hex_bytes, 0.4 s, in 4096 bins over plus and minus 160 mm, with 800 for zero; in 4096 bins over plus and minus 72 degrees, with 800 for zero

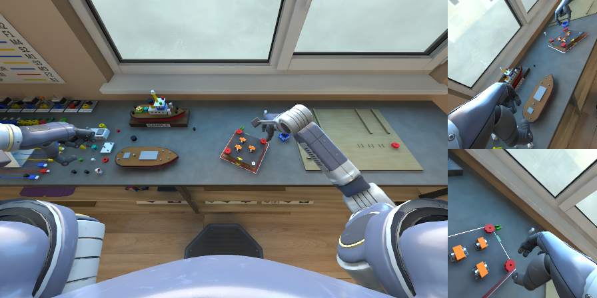R 186 533 418, 0 100 0, -1 0 100, 37, tips 15 20 124, 24 73 125, 6 73 125, -10 40 65, -21 39 59. L -419 401 242, 1 100 0, -48 0 -88, 21, tips 17 -22 107, 17 -72 108, 6 -43 74, -10 -40 66, -21 -39 60. Base. Head 0 57. Camera 632, 0 84 54, 100 0 0

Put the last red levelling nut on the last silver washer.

7FC8008018008008009C78008008008008008008008008008008008008008008008047FE7FE800800800C8E800800800800800800800800800800800800800800800800599803800800
